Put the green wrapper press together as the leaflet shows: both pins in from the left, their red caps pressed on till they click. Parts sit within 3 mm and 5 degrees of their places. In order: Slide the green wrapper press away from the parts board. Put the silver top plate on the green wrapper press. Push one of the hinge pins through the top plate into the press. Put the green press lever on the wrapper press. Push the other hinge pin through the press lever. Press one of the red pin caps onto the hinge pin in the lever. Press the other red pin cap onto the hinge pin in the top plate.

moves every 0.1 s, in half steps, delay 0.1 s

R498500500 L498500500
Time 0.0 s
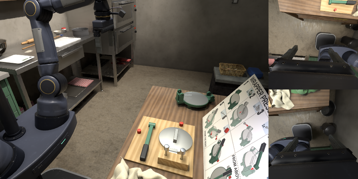C530 R421570295500600500468500405110e346521316 L465561447500600500469500405110e390520462

B502503500
B509511500
B518523500
B526534500
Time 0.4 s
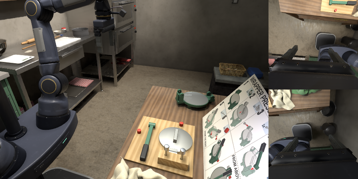C530 R423570296500600500468500405110e348521317 L467560448501600500469500405110e392520463

R508498506 L508502506 B532542500
B537546500
B539549500
B537548501
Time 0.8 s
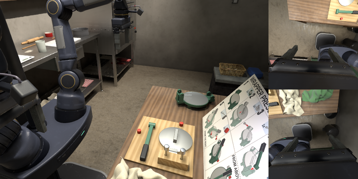C530 R443570310500600500468500405110e366521329 L487561461500600500469500405110e409520475

B535546501
B530538500
B523529500
B515519500
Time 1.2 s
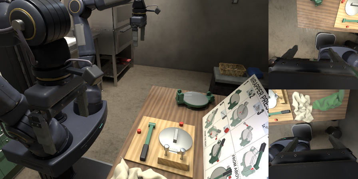C530 R462570322500600500468500405110e386521342 L506561474500600500469500405110e429520488

B506508500
hold
hold
hold
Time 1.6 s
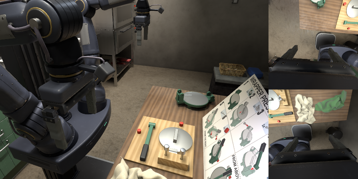C530 R465570324500600500468500405110e390521346 L508561476500600500469500405110e434520491

hold
hold
hold
L506506496500498500470
L518514489500496500500
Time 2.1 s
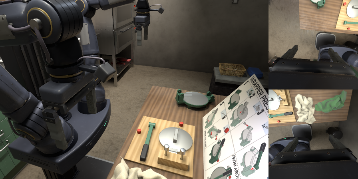C530 R465570324500600500468500405110e391521345 L509561476500600500469500405110e434520491

L535528479500492500500
L549540472500490500500
L563554466500486500500
L567562462500486498500
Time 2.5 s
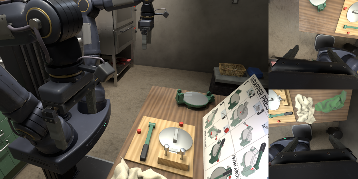C530 R465570324500600500468500405110e391521345 L515566472500600500474500404096e441520492

L567564460500484498500
L565566462500484500500
L565568462500484500500
L565572462498484498500
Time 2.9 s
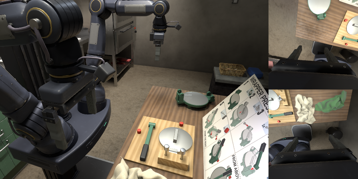C530 R465570324500600500468500405110e391521345 L530580464499600500485500401080e457522491

L563570464498484498500
L561570466500486498500
L561574466500486498500
L557574468500484498500
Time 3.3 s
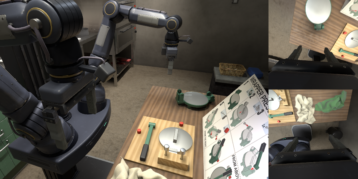C530 R465570324500600500468500405110e391521345 L544595456499600500496500400080e474526489

L551568472500486498500
L545560476500488498500
L533542483500490498500
L520528487
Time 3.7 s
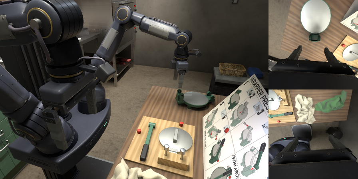C530 R465570324500600500468500405110e391521345 L555610450500600500506500400080e488532485

L506512494498498500500
hold
hold
hold
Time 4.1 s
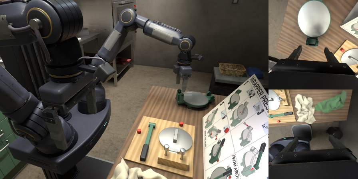C530 R465570324500600500468500405110e390521345 L558614449500600500509500400080e491534484

hold
hold
hold
L498496502
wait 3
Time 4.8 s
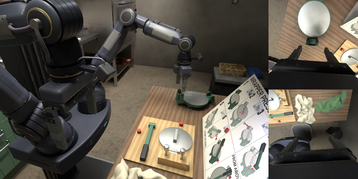C530 R465570324500600500468500405110e391521345 L558613449500600500509500400080e491534484

L500508502
L502518504
L506532506
L506542508
L504546506
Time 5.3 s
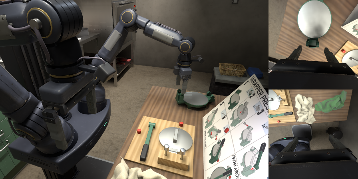C530 R465570324500600500468500405110e391521345 L559617449500600500509500400080e493535484

L502540504
L500530502
L500520502
L498508500
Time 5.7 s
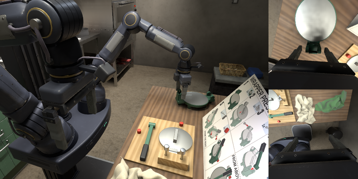C530 R465570324500600500468500405110e391521345 L560626450500600500509500400080e496538484

L498502500500502498500
L498498500
hold
hold
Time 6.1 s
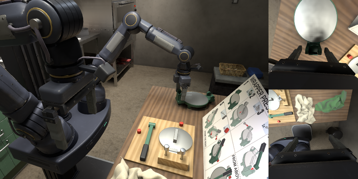C530 R465570324500600500468500405110e391521345 L560627450500600500508500400080e496538484

hold
L498498500500498500460
L498498500500498500460
L498498500500500500460
hold
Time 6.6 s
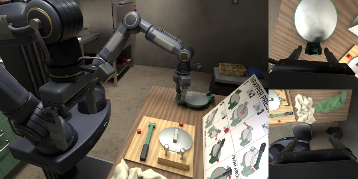C530 R465570324500600500468500405110e391521345 L560627450500600500509500400080e496538484

hold
L498500500500500500460
L498500500500500500460
L498500502500500500490
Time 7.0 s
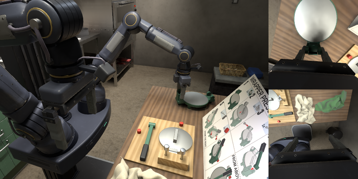C530 R465570324500600500468500405110e391521345 L560627450500600500509500400051e496538484

L496500500500500500490e502504506
L488500500500498500490
L476500495
L458500491500496500500
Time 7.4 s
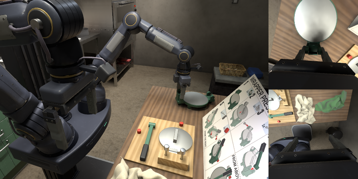C530 R466570324500600500468500405110e391521345 L560627450501600500509500400051e496538484

L440498488500496500500
L426498485500496500500
L419498483500496502500
L415498483500496502500
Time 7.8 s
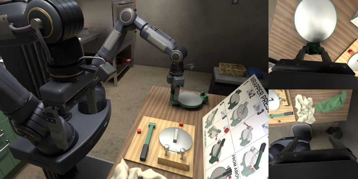C530 R466570324500600500468500405110e390521346 L549627448502600500513500401051e490534485

L416498487500500504500
L416498491
L416498495500508504500
L422498505500514504500
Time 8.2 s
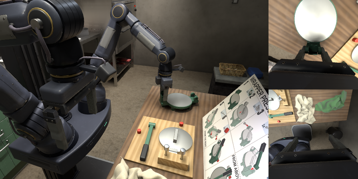C530 R466570324500600500468500405110e390521345 L534627446502600500513500401051e481528486

L437498518500522502500
L451498532500530502500
L473498541500534502500
L493498542500532502500
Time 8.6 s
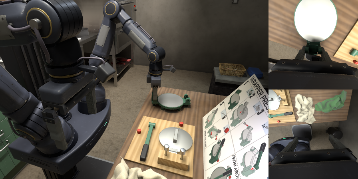C530 R465570324500600500468500405110e390521345 L524627450501600500493500400051e472525489

L505498538500528502500
L509498526500520500500
L511498516500510500500
hold
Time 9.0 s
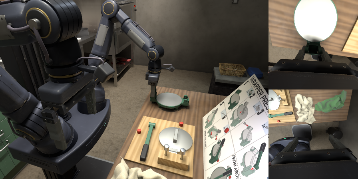C530 R465570324500600500468500405110e391521345 L524627456500600500476500403051e470525491

hold
L504498502500500498500
hold
hold
L506498502500500498525
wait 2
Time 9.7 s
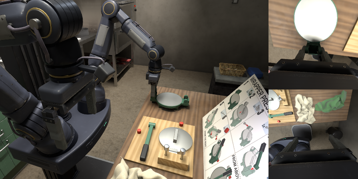C530 R465570324500600500468500405110e391521345 L524627456500600500474500403051e470525491

hold
hold
hold
L496492502
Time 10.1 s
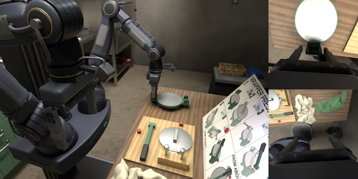C530 R465570324500600500468500405110e391521345 L525627457500600500474500403076e470525491

L496482502
L498466498500502500500
L500448490500506500500
L503436476500516500476
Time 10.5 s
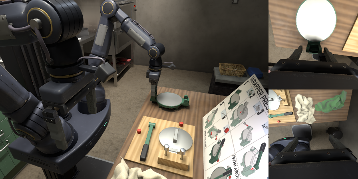C530 R465570324500600500468500405110e391521345 L525624457500600500474500403076e468524491

L507432458500530500500
L510442440500542500500
L515456422500550500500
L515470412500554500500
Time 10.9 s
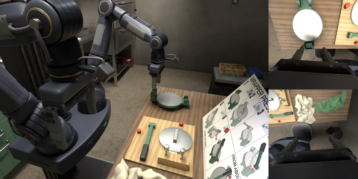C530 R465570324500600500468500405110e391521345 L527611448501600500455500411058e467524490

L517478403500556500500
L517488405500556500500e573524471
L517496403500556500500
L517502403500558500500
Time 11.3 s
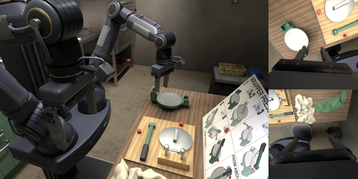C530 R465570324500600500468500405110e391521345 L531606429500600500424500435052e479527484

L515506404500556500500
L515512402498556500500
L517520405498556500500
L517528407498556500500
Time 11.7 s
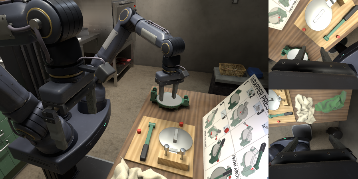C530 R465570324500600500468500405110e391521345 L534607408500600500404500472052e494534473

L515536406500558498500
L515540418500554498500
L512544430498548500500
L510540446498540500500
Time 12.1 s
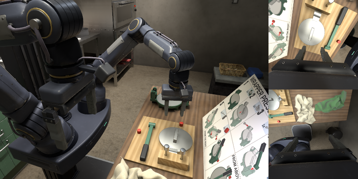C530 R465570324500600500468500405110e390521345 L538614389500600501401500513052e505544458

L505532464498528498500
L503518482498516498500
L500506496
hold
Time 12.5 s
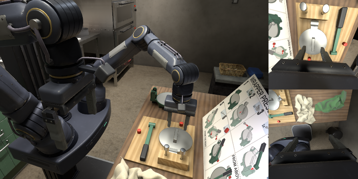C530 R465570324500600500468500405110e390521345 L540621380500600500406500534052e509550451

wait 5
L500498502
hold
hold
hold
L498508502
